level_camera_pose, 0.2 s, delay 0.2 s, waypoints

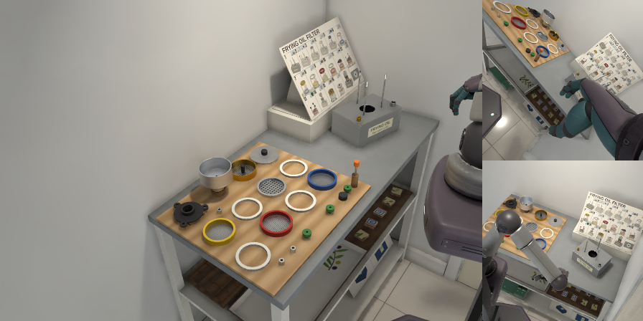R 646 657 1077, 0 100 1, -92 0 39, 71, tips 15 4 124, 24 88 125, 6 91 125, -10 40 67, -21 39 60. Base. Camera 1769, -5 59 81, 100 8 0
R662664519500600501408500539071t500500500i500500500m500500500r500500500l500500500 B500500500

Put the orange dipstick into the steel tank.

R634673517499600508401498512037t500518500i500486500m501480500r500500501
